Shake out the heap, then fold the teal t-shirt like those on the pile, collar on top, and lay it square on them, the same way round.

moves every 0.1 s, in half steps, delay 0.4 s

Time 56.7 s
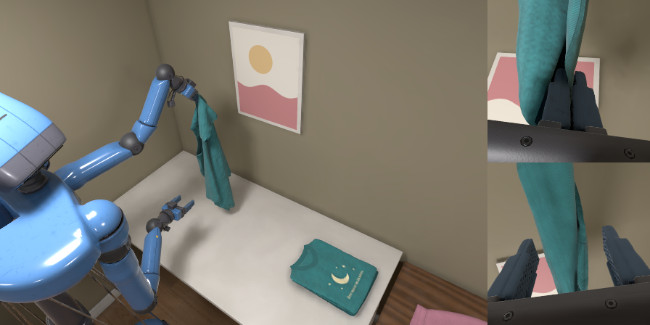C540 R402795534546521587412500547070e378794404 L434687579545581538436500577007e365698524

hold
hold
hold
hold
hold
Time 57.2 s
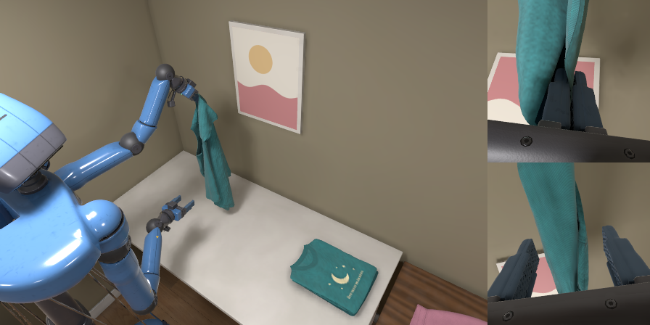C540 R402795534545521587411500546070e378794404 L434686579545581538436500577007e365698524

hold
R499488508500502500466
R497474520500504500500
R498458534500506500500
R503450545502506498500
R505448554502508498500
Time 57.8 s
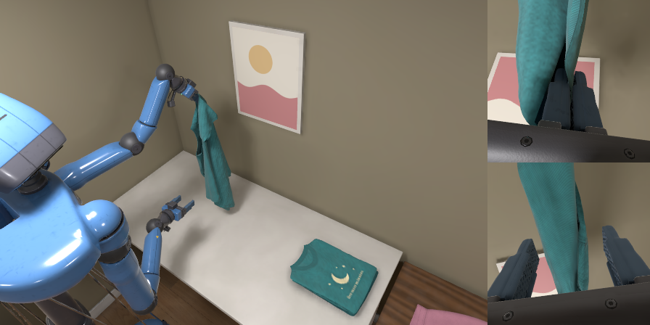C540 R402795534545521587411500546070e378794404 L434686579545581538436500577007e365698524

R511450559502508498500
R517458559500508498500
R521468556500510498500
R526478553502510498500
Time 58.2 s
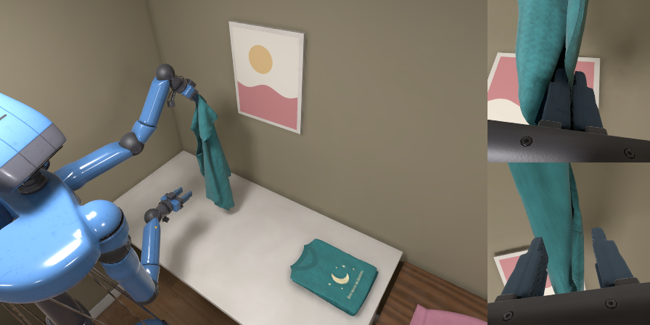C540 R403785543549520585414500550042e378793413 L434686579545581538436500577007e365698524

R530488552502508500500
R534498550
R533504546
R527506535
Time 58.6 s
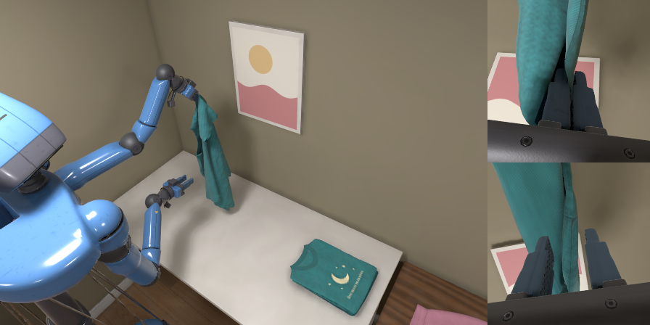C540 R406777556556518581418500557036e377789430 L434686579545581538436500577007e365698524

R516506523
R509504510
hold
hold
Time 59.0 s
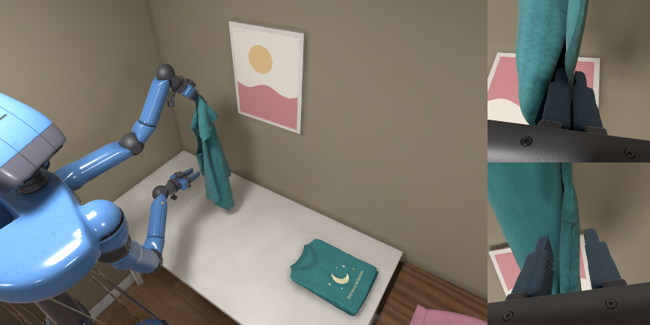C540 R414777567558518580419500559036e379785441 L434686579545581538436500577007e365698524

hold
hold
R498500500
hold
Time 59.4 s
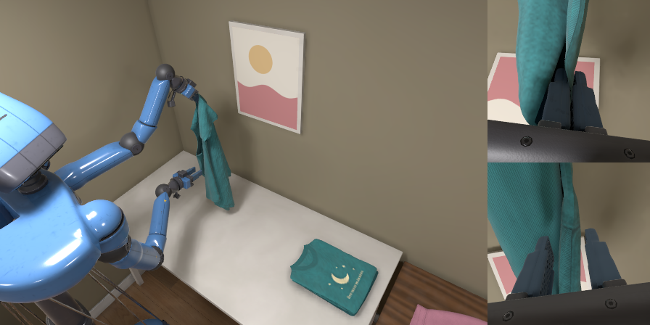C540 R416778569558518580419500559036e379784444 L434687579545581538436500577007e365698524

hold
R498498498
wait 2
R503500505
R510502514
R516504525500500498500
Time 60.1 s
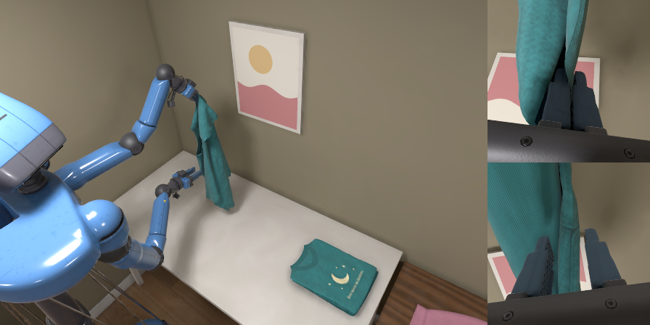C540 R415778569558518580419500559036e379784443 L434686579545581538436500577007e365698524

R521506532
R523506534
R523506534502502500500
R516506525
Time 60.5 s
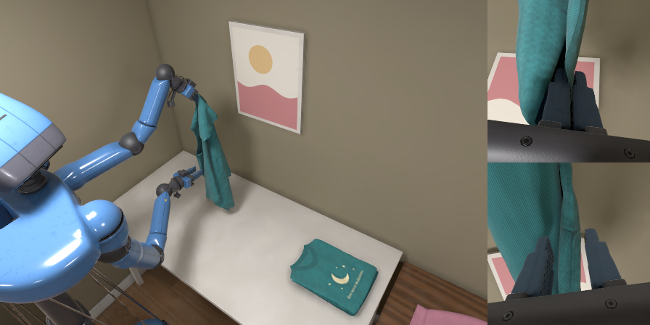C540 R417778571558518580419500559036e380783445 L434686579545581538436500577007e365698524

R510502516
R505500507
hold
hold
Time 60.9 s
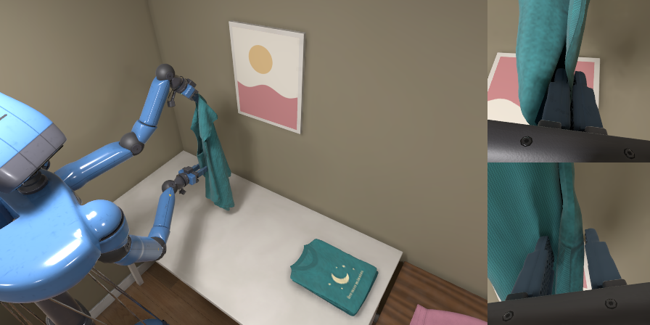C540 R422780578559517579420500559036e382779451 L434687579545581538436500577007e365698524

hold
hold
hold
hold
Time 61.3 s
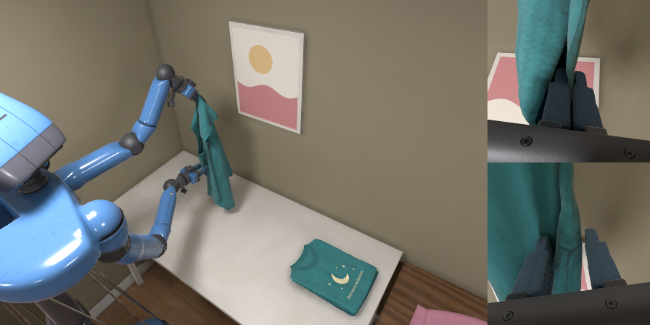C540 R423780580558517579420500559036e382777454 L434686579545581538436500577007e365698524

hold
hold
hold
hold
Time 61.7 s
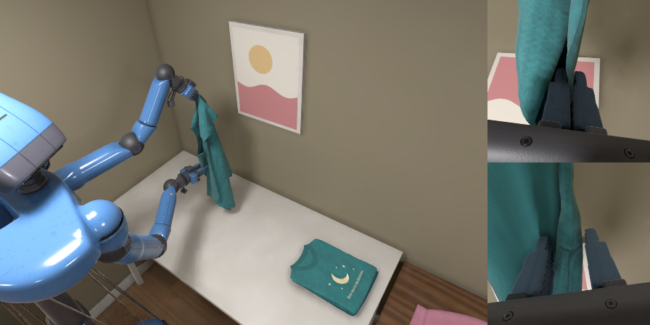C540 R423780580558517579419500559036e382777454 L434686579545581538436500577007e365698524

hold
hold
hold
hold
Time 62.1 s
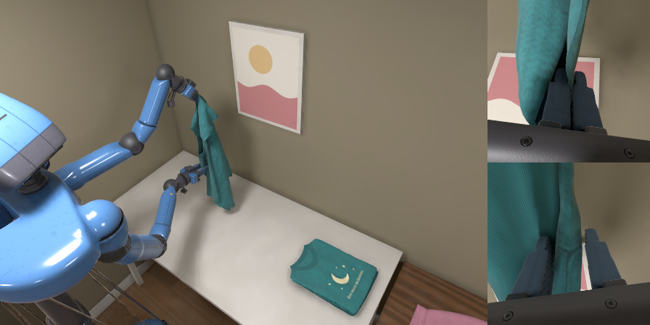C540 R423780580558517579419500559036e382777454 L434686579545581538436500577007e365698524

hold
R500498500500500500464
hold
hold
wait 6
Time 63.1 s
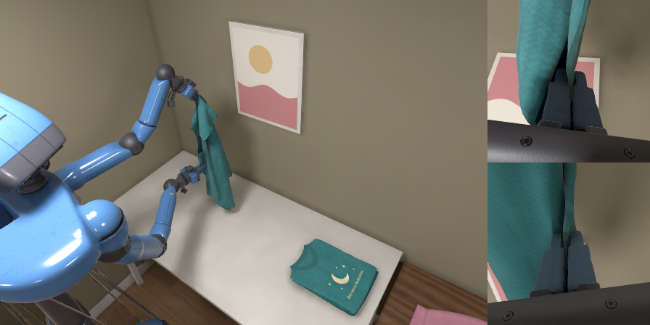C540 R423780580558517579420500559006e382777454 L434686579545581538436500577007e365698524

hold
hold
hold
hold
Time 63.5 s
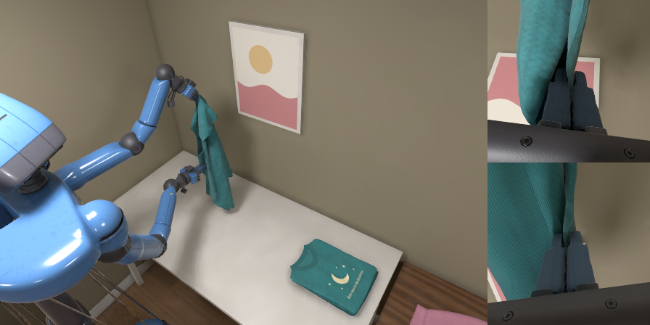C540 R423780580558517579419500559006e382777454 L434686579545581538436500577007e365698524

hold
hold
hold
hold
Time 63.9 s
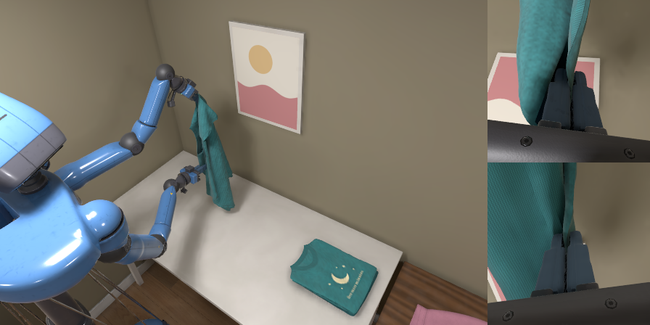C540 R423780580558517579419500559006e382777454 L434686579545581538436500577007e365698524

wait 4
B500504495
B499510487
B498518478
B498525470
B498532462
B498537454
R496500501 L495498503 B498542448
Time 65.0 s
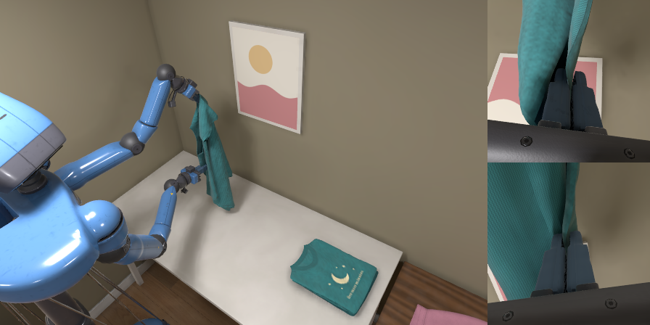C540 R425780579560517578421500561006e381777454 L436686578546581537437500578007e365698524

B498547442
B498551437
B498554433
B498556430
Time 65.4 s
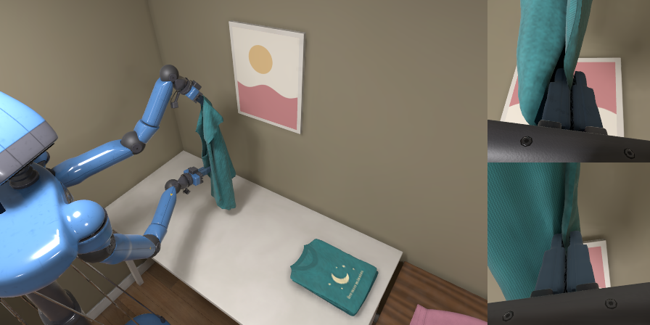C540 R431780574568517571428500569006e374777455 L441686572550581532446500584007e366698526

B499557429
B499558428
B498558428
B498556431
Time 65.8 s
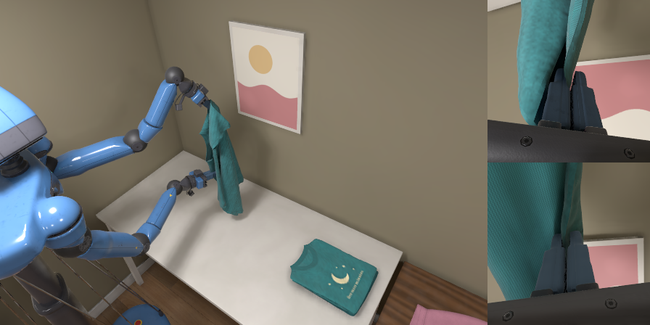C540 R441780564580517557442500582006e362777458 L451686560555581522463500593007e368698530

B498553434
B498550437
B498546442
B498541448
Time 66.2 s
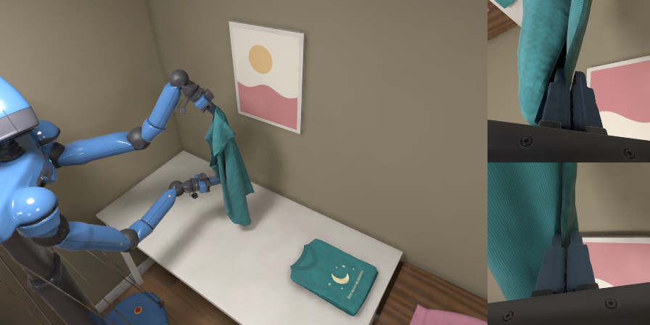C540 R448780553590517540459500591006e350777464 L458686547558581511482500598007e371698533

B498536455
B498530463
B498523471
B499516480
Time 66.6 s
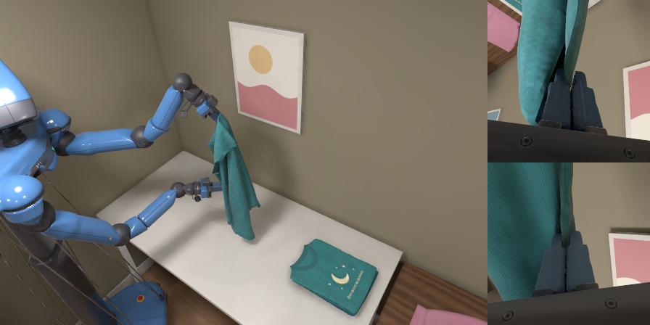C540 R454780540596517522478500598006e340777472 L462686532559581499502500600007e374698535

B499509488
hold
hold
hold
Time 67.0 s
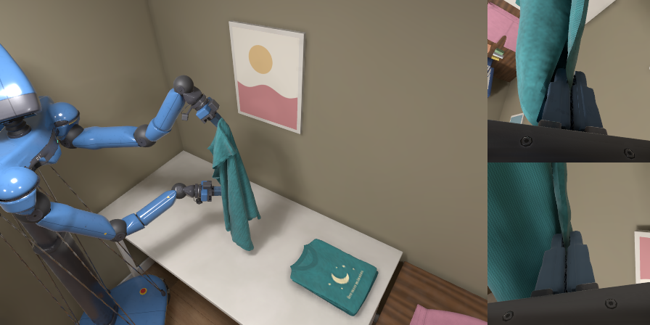C540 R457780530598517508492500600006e335777477 L464686521558581490516500599007e377698537

hold
hold
hold
hold
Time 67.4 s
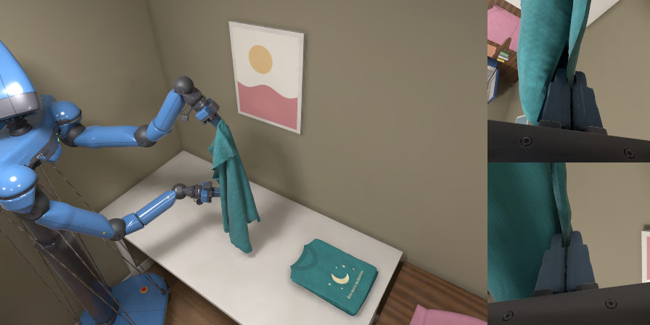C540 R457780528598517506494500600006e334777478 L464686519558581489518500598007e377698537

hold
hold
hold
hold
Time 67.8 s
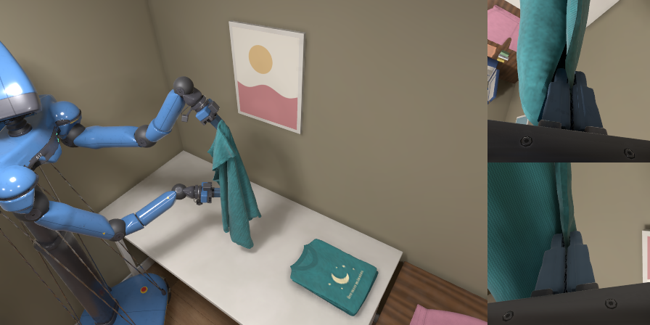C540 R457780528598517506494500600006e334777478 L464686519558581489518500598007e377698536

hold
hold
hold
hold
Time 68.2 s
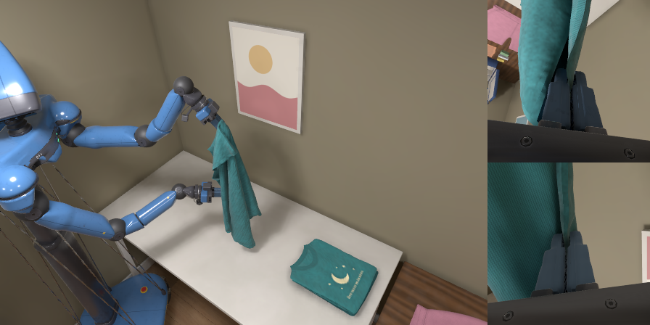C540 R457780528598517506494500600006e334777478 L464686519558581489518500598007e377698537

hold
hold
hold
R487496506500498500500 L496498512500496498500
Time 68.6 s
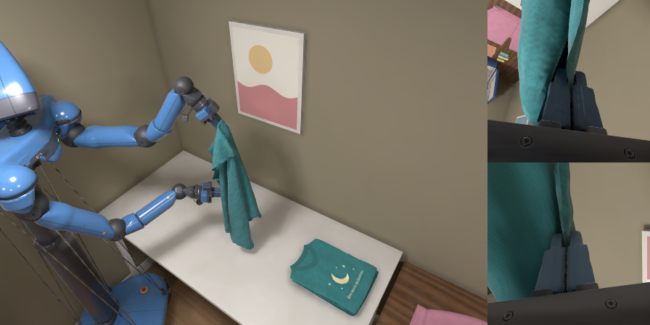C540 R457780528598517506494500600006e334777478 L464686519558581489518500598007e377698537

R470492511500494500500 L492496525501492494500
R450486520500490498500 L487496544502488490500
R433478525501488496500 L482496560504482488500
R422474528503486496500 L480494570505478485500
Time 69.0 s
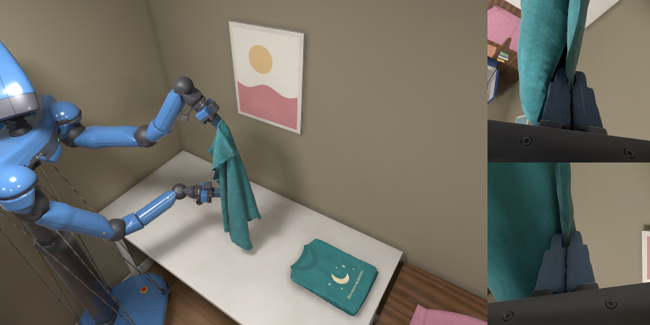C540 R457780528598517506494500600006e334777478 L464686519558581489518500598007e377698537

R420470527503486496500 L479494576505476485500
R423468522500486498500 L479494576505476485500
R426466520500484498500 L480494574505476485500
R428464517503484496500 L480496574505478485500
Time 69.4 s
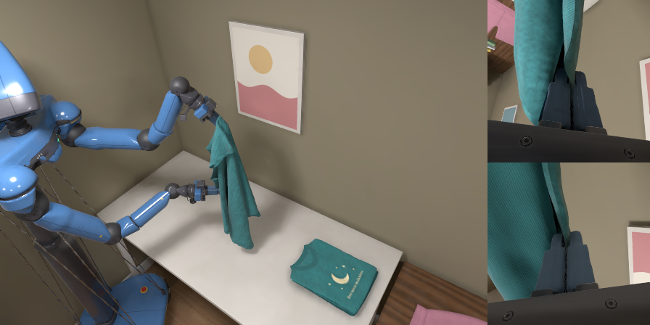C540 R448778532598516513487500599006e328782476 L462686528564577496508498600007e378705539

R429462511503484496500 L478496573504480487500
R430460507503484496500 L476496573502482488500
R431456501501484496500 L476494571502486490500
R432454497501484496500 L476494573504488490500
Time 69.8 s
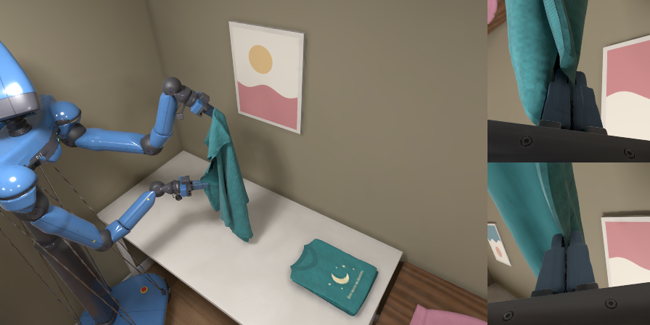C540 R432772536596515522478499597006e318787471 L458685542571570509492495600007e378715543

R434450497502484498500 L476496571503488492500
R438446496502484498500 L476496571501486492500
R441444498501484496500 L476496571501486492500
R447444503501484496500 L474496571501488492500
